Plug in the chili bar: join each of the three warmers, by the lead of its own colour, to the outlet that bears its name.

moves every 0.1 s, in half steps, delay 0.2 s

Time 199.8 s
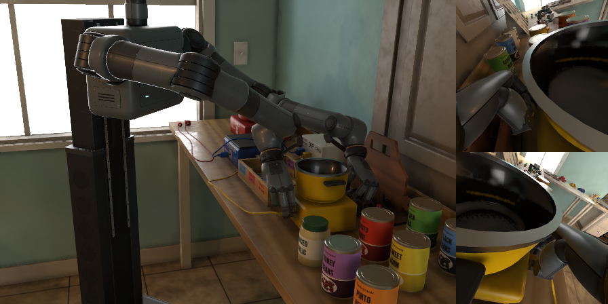C518 R548633531519598500504499400013t510533622i525560624m506564625r486543556e488540501 L592633540468594486445494583000t524456581i523455623m506456575r487460567e532577630

R503500497503476492500 L491500489
R502500495501480493500 L499500492i499512494
R501500497500484496500 L501498493i499513493
R499500498 L500498496
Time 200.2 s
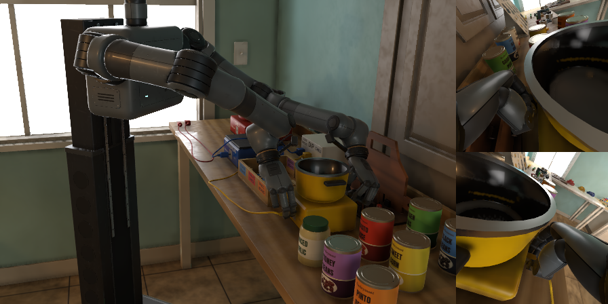C518 R548633531523597504518500402013t514532622i525561624m506563625r486543556e486538498 L593634539466593486446493584000t523458581i523458622m506456575r487460567e532576627

R500500500499496498500 L499500498i499510495
Rt509548469i498474487 Li499507496
Li500506497
L498500501i500504498
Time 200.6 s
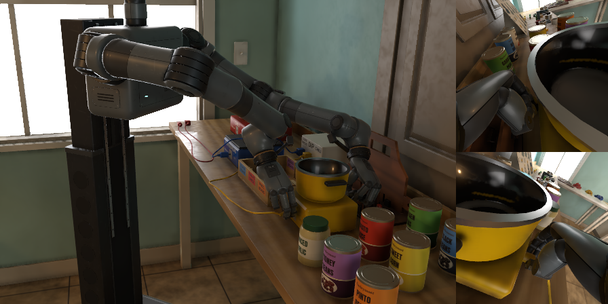C518 R548633530524597505521500402013t514532622i525561624m506562625r486543556e486537497 L593634539465593485447493584000t523458581i523460621m506456575r487460567e533576626

Rt507540479i498480491m500479489 L498498501i500504498
Rt502515495i499493497m500492497 L500496500
Rt500499500i500501500m500501500 L499490498i500504498
Rt500499500i500501500 L502480499
